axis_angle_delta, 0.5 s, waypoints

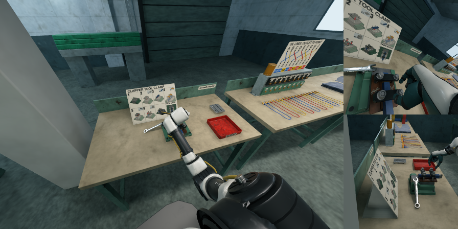R 514 -400 1025, 16 -11 -98, 66 -73 18, 18, tips 15 24 124, 15 70 125, 6 43 74, -10 40 66, -22 39 59. Base. Camera 63 -50 1568, 65 -41 -65, -53 -85 0

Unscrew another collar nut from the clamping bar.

position: -0.4 -1.5 -0.3; rotation: 0.16 -0.14 -0.98 37.0; gripper: 1.8; thumb: 0.1 0.1 0.0; index: 0.0 -0.1 0.0; middle: 0.0 0.0 0.0; ring: 0.0 0.0 0.0; little: 0.0 0.0 0.0
base: 0.0 0.0 0.0
